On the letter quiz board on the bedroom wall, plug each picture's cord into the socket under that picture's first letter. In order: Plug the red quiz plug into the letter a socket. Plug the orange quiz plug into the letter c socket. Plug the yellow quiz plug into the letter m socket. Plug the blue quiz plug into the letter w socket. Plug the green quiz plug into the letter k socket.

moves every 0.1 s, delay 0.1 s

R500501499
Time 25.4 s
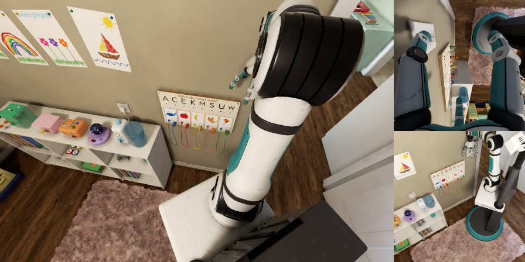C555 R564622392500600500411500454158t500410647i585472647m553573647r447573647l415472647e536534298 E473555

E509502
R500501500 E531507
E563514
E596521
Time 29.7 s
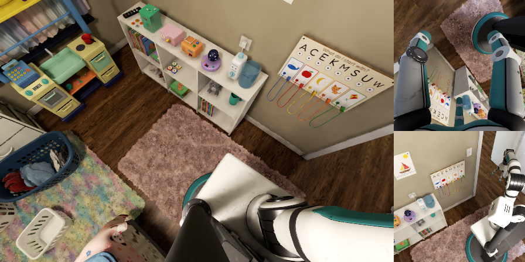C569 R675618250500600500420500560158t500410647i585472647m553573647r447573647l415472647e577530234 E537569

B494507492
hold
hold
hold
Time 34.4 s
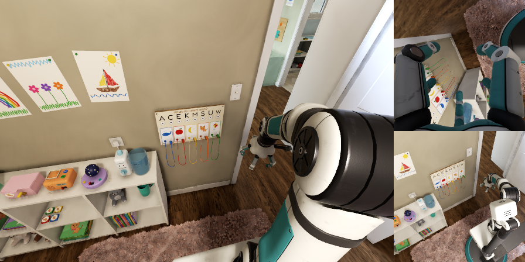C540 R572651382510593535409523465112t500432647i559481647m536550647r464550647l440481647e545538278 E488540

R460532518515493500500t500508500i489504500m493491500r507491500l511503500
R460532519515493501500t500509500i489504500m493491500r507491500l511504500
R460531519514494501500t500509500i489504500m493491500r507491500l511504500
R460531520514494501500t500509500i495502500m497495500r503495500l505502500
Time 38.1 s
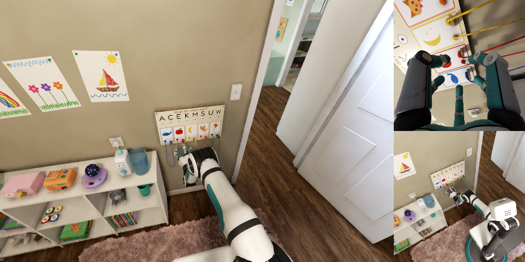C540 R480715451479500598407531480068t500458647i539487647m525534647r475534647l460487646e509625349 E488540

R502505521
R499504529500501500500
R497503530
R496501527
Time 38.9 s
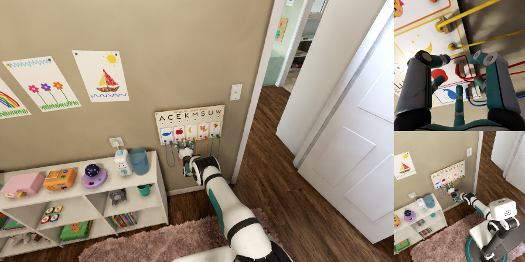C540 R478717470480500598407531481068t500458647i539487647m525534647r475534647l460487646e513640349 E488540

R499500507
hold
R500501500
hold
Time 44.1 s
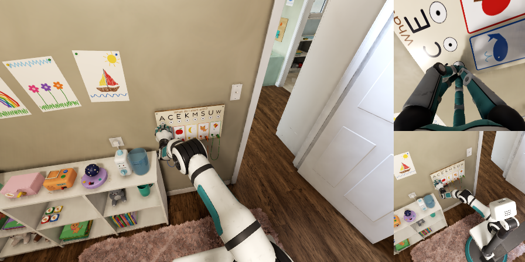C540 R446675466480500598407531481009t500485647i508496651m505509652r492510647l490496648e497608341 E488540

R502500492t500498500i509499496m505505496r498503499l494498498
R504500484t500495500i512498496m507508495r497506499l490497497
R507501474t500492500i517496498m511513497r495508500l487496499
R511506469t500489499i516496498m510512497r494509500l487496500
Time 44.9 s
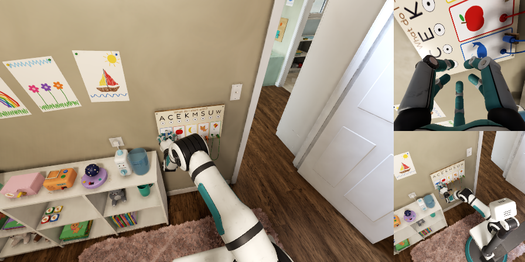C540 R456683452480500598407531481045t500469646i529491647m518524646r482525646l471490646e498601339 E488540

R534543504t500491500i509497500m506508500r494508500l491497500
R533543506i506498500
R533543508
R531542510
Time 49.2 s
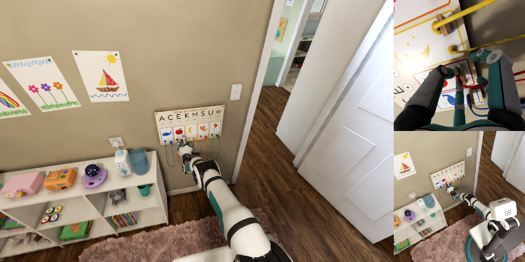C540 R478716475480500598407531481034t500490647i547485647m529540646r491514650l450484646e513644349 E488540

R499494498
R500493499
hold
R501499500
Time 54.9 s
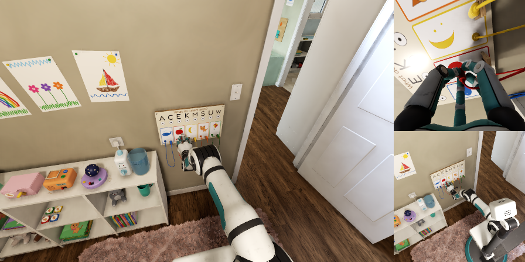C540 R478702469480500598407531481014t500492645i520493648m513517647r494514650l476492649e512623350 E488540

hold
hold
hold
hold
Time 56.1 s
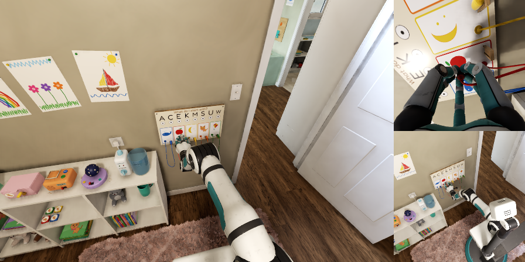C540 R475700466480500598407531481013t500487648i516495647m510514647r493511649l484495647e509618348 E488540

R462466491l505502500
R460465493l505502500
R461466496t500502499i497501499m498498499r503495497l502501499
R468473502t500508496i489504495m493491495r508488493l509503494
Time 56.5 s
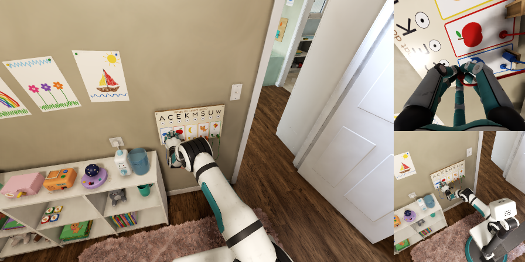C540 R458684462480500598407531481013t500486647i516494647m510514647r493511649l489496647e501608343 E488540

R476480508t500513492i482506489m489485489r512482487l516505488
R486489512t500516490i478508485m487482486r515479483l520507485
R493495511t500514492i482507488m489485489r512482486l516505489
R499500507t500511494i485505491m491488492r511485489l513504492
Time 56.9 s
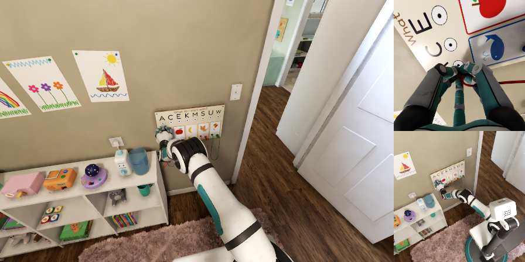C540 R447675465480500598407531481010t500488646i515495646m509512646r494510648l490497646e497606341 E488540

hold
hold
Ri485506491
hold
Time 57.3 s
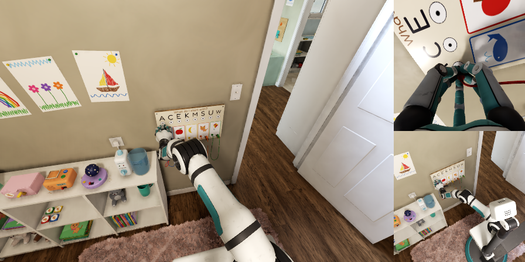C540 R446675467480500598407531481010t500488646i515495646m509512646r494510648l490497646e497608341 E488540

hold
hold
hold
hold
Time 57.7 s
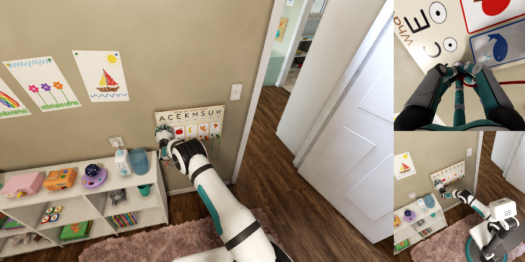C540 R446675467480500598407531481010t500488646i515495646m509512646r494510648l490497646e497608341 E488540

hold
hold
hold
hold
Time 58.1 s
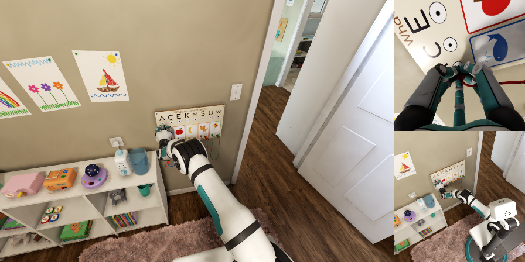C540 R446675467480500598407531481010t500488646i515495646m509512646r494510648l490497646e498608341 E488540

R499497502494500499500
R498494505489500498500
R498494506492500498500i484506490m492486491r512484488l514504491
R499499506i485506491m492487492r511485489l513504492
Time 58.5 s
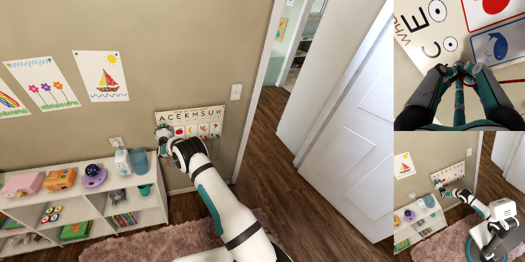C540 R445674468480508598407531479010t500488646i515495646m509512646r494510648l490497646e498605340 E488540

R499501508
R499500510i484506491m491487491r512484488
R498501513t500513493i482507489m490485489r513483486l515505490
R498501515t500514491i480508487m489483487r514481484l517506488
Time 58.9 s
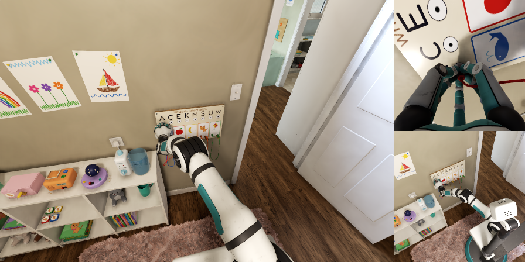C540 R445673470480511597407531478010t500488646i515495646m509512646r494509648l490497646e498605341 E488540

R498501517t500515491i479507487m487483487r514480484l519506487
R497500515
R497500516m487484488
hold
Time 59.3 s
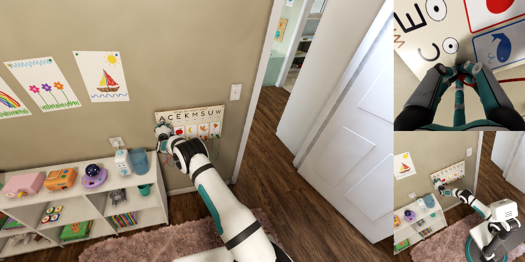C540 R444674473481511597408531478009t500488646i515494646m509511646r495509647l491496645e498608342 E488540

hold
R498500509
R499500503
R500500500
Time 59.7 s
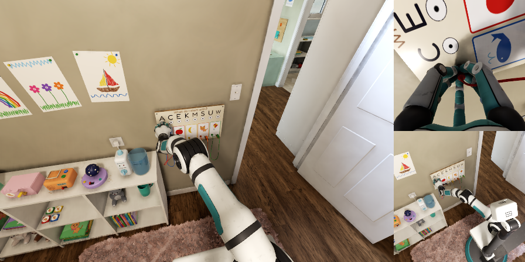C540 R444673472480511597408531478009t500488646i515494646m509511646r494509647l491496645e498607342 E488540

R500500498
hold
R500500499
hold
hold
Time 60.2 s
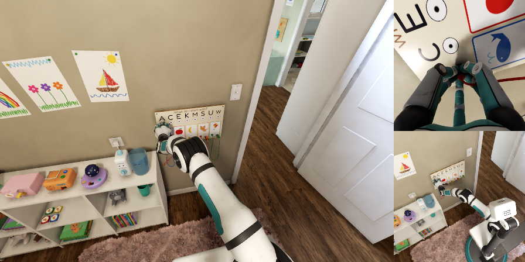C540 R445673471480511597408531478009t500487646i515494647m509512646r494509647l491496645e498606341 E488540

Rt500508496i489504494m493491494r507489493l510504494
R501500497t500500499i499500500m500499500r500499500l501500500
Rt500499500i501500500m500501500r500501500l499500500
R501501496m500501499r500500499
R501501493t500500499i500500499m500501499r500500499l500500499
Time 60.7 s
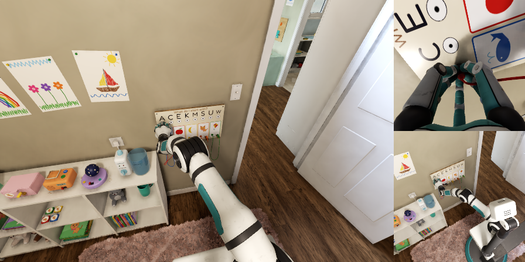C540 R445673470480511597408531478012t500486647i516493648m510512647r494510648l490496646e498605341 E488540

R502500489t500500499i500500499m501501499r499501499l499500499
R504500481t500496499i504499499m503504500r497504499l496499499
R506501474501499500500t500492500i508498499m505507501r493509500l489497500
R510502467t500489500i511498500m506509501r492511500l487496501
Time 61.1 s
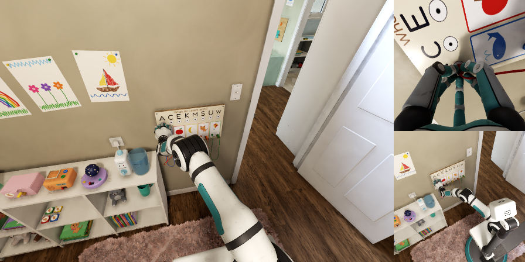C540 R445673467480511597408531478014t500484647i518493647m511514646r493511647l489496646e498602339 E488540

R516504464501500501500t500488500i511498500m507510500r491511500l486496501
R528510470t500489500i511497500m507510500r492510500l487496501
R539518481502501500500t500489500i510497500m507510500r493510500l488496501
R546524494t500493500i507498500m504506500r495507500
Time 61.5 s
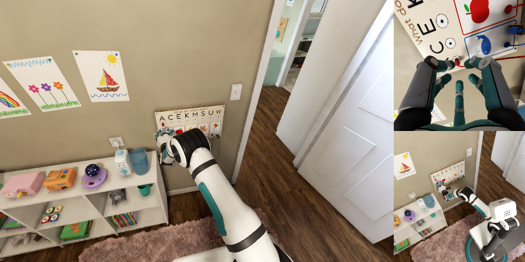C540 R452675452479510597408531477043t500470646i529490646m518524646r484523647l474491646e499592337 E488540

R547527502502500501500i503499500m502503500
R548527506
R548527508i499500500m499500500
R548527509502500500500
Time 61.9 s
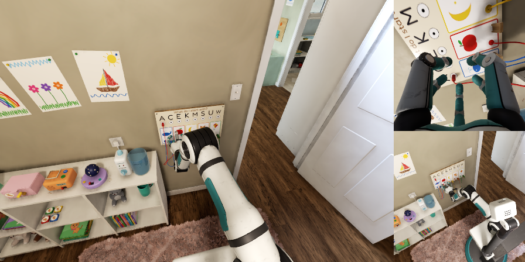C540 R472686452480507598407531478057t500464646i536488646m522530646r479530647l465489647e507597343 E488540

R547527509
R547526509
R547526509502500501500
R547527510
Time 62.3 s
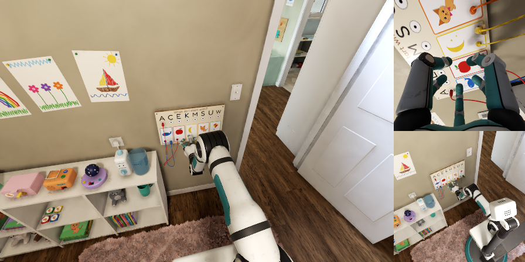C540 R492698456480506598407531479057t500464646i535488646m521530646r479530647l465488647e518606350 E488540

R547527510
R547526511501500500500
R545526514502500500500
R537523520
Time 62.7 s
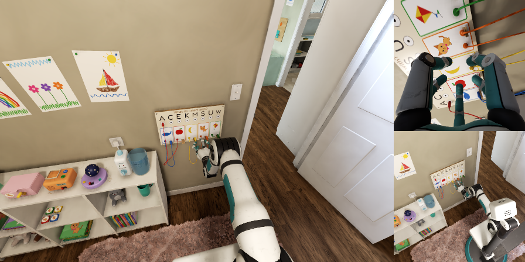C540 R513709460479503598407531479057t500464646i535488646m521530646r479530647l465488647e531618354 E488540

R528518525501501500500
R514510529501501500500
R501505529501500500500
R496501527
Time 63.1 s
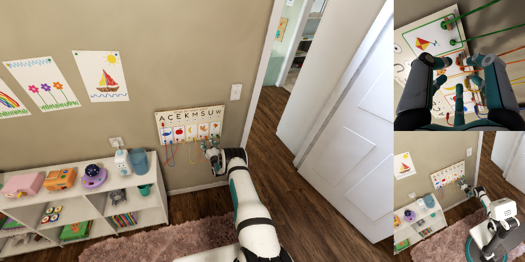C540 R524717471480501598407531480057t500464646i535488646m521530646r479530647l465488647e539632355 E488540

R495500523
R495500519
R496501515501500501500
R498500508
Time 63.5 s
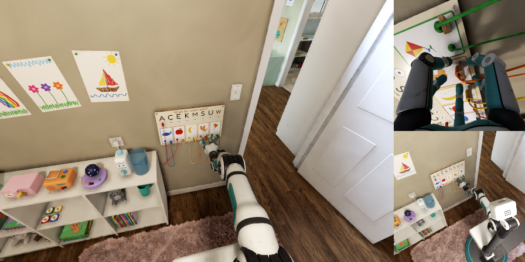C540 R523717480479501598407531480057t500464646i535488646m521530646r479530647l465488647e539641354 E488540

R499500502500500500500
hold
R500501500
Rt500510500i512496500m508510500r506491500l487496499
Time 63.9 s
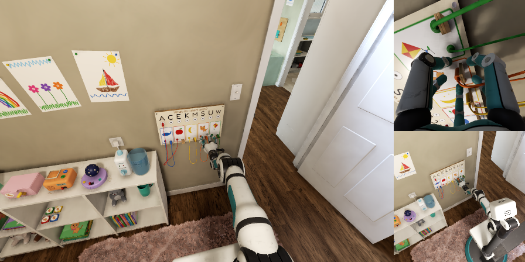C540 R522717483479500598407531480057t500464646i535488646m521530646r479530647l465488647e538644353 E488540

Rt500512504r505492502l487496500
Rt500512503r505492501l486496499
Rt500516500r505492501l492498500
Rt500514497m501501500r506493500
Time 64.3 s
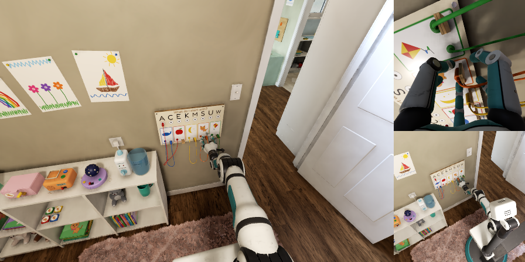C540 R522717484479500598407531480052t500474649i545485646m528539646r483523648l454485647e538644353 E488540

Rr506492500
Rr507491498
Rt500505498
Rt500507497
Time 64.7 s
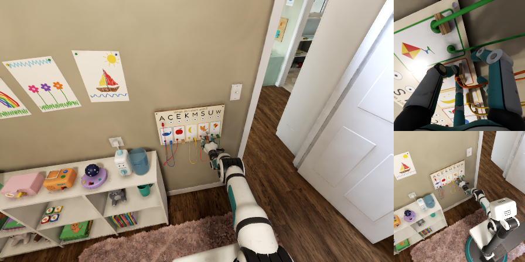C540 R522717484480500598407531481038t500486647i547485646m529540646r489515648l450484647e538644353 E488540

Rt500508497r504494498
Rt500509496r506492496
Rt500509496r508489495
Rt500509495r509487492
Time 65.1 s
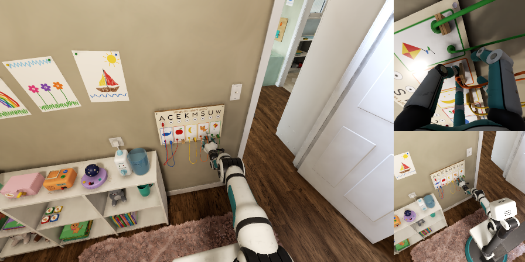C540 R522717484480500598407531481035t500487647i547485646m529540646r491513648l450484647e538644353 E488540

Rt500509494r510485490
R499501500t500510493r510484489
R499500500
hold
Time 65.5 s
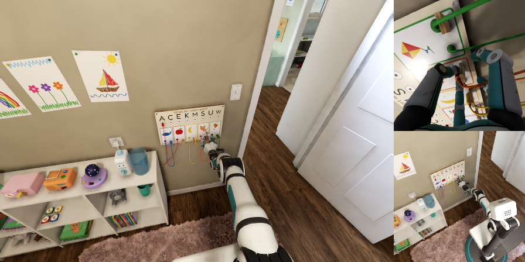C540 R522716484479500598407531480035t500487647i547485646m529540646r493511648l450484647e538644353 E488540

R500499500
R500498499
R500496499
R501494500
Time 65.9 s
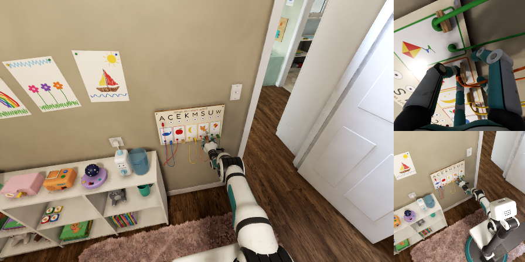C540 R522716484479500598407531480034t500487646i547485646m529540646r494512648l450484647e538643353 E488540

R501493500
R501495500
hold
hold
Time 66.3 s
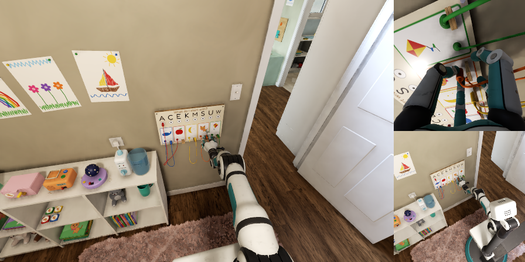C540 R522713484479500598407531480034t500487646i547485646m529540646r496512647l450484647e538640354 E488540

R500494499
R501487498
R502480494
R503479490
